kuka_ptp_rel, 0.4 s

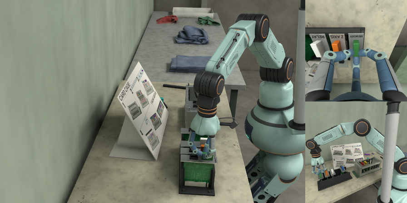R joints -59 41 69 -7 66 2, 315 522 1006, 0 0 -100, 50 86 0, 8, tips 0 -13 143, 10 8 143, -8 5 142. Torso joints 284. Base. Camera 408 1546 1668, 7 -90 -42, -100 -8 1

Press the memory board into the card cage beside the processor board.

PTP_REL {A1 -0.16, A2 -1.05, A3 -1.05, A4 0.10, A5 2.06, A6 -0.11}
GRIP(46.2)
SET_thumb({thumb_x 0.0, thumb_y 3.8, thumb_z -4.6})
SET_index({index_x -3.1, index_y -2.7, index_z -9.6})
SET_middle({middle_x 3.3, middle_y -2.0, middle_z -7.8})
